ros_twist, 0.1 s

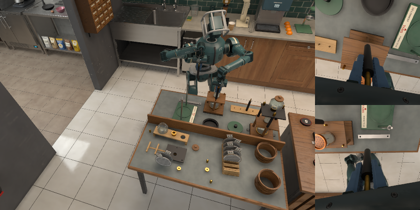R 310 -204 422, 1 0 -100, -26 -97 0, 18. L 479 -75 290, 0 -1 -100, -46 -89 0, 18. Base. Camera 1648 -740 1480, -68 8 -73, 17 98 -5

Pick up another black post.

right_twist: {linear: {x: 0.000, y: 0.000, z: 0.000}, angular: {x: 0.00, y: 0.00, z: 0.00}}
right_gripper: {position: 0.000}
left_twist: {linear: {x: -0.050, y: 0.030, z: -0.033}, angular: {x: 0.00, y: 0.00, z: 0.00}}
left_gripper: {position: 0.000}
cmd_vel: {linear: {x: 0.000, y: 0.000}, angular: {z: 0.00}}
